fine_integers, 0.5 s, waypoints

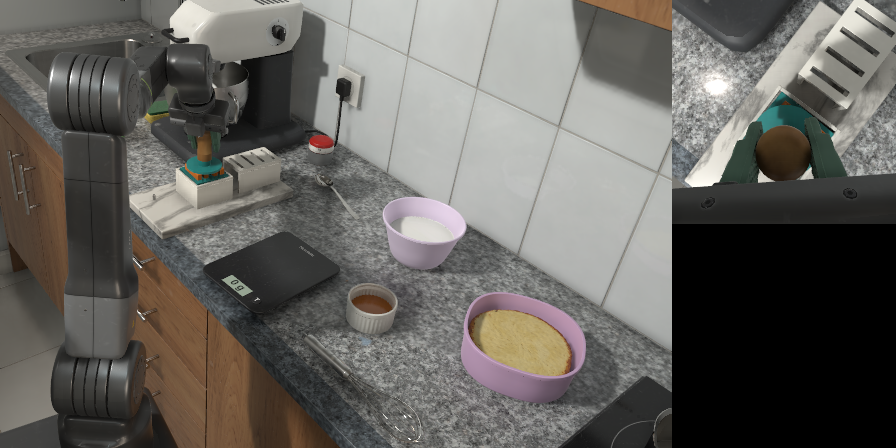R 407 419 140, 27 32 -91, 77 -64 0, 35. Base. Camera -104 -773 808, 50 68 -55, 84 -53 11
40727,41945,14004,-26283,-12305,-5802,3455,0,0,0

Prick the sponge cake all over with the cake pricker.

40756,41902,16641,-26278,-12314,-5816,2412,-6,-6,-1
